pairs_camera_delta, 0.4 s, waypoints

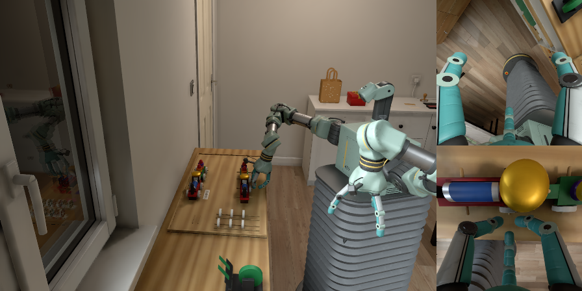R 191 199 1754, -26 88 39, 54 -20 81, 24, tips 0 -20 146, 17 10 147, -17 10 147. L 407 196 989, 0 92 39, -96 -11 27, 142, tips 0 82 147, 71 -41 147, -71 -41 147. Base. Camera 1697, 0 -92 -39

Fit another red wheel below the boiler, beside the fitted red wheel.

R: position x=-8 y=-48 z=-66 rotation rx=-0.5 ry=+0.4 rz=-0.8 grip=+33 thumb thumb_x=+0 thumb_y=-17 thumb_z=+0 index index_x=+15 index_y=+8 index_z=+0 middle middle_x=-15 middle_y=+8 middle_z=+0 | L: position x=+0 y=+0 z=+0 | base forward=+0 left=+0 turn_left=+0.0
